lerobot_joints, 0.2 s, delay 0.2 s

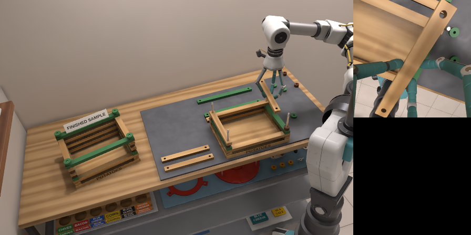R joints 96 69 -74 119 -80 104 2, 397 -261 203, 0 3 -100, -65 -76 -2, 30, tips 0 -23 200, 17 11 199, -18 11 199. Torso joints 313. Base. Camera -151 800 1144, 55 -50 -66, -74 -67 -11
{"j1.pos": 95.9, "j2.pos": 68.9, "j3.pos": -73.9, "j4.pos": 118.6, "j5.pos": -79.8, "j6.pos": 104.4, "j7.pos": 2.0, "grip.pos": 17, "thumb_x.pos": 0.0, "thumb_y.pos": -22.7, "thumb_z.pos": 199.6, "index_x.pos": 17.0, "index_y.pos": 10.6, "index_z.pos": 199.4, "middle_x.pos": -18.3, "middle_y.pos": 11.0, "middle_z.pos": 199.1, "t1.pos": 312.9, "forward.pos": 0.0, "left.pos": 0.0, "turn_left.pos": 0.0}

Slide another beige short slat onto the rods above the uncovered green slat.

{"j1.pos": 94.1, "j2.pos": 75.7, "j3.pos": -72.9, "j4.pos": 122.9, "j5.pos": -79.2, "j6.pos": 104.0, "j7.pos": -8.8, "grip.pos": 9, "thumb_x.pos": 0.0, "thumb_y.pos": -17.8, "thumb_z.pos": 198.6, "index_x.pos": 15.8, "index_y.pos": 6.8, "index_z.pos": 198.8, "middle_x.pos": -17.9, "middle_y.pos": 8.2, "middle_z.pos": 198.8, "t1.pos": 312.8, "forward.pos": 0.0, "left.pos": -0.1, "turn_left.pos": 0.0}
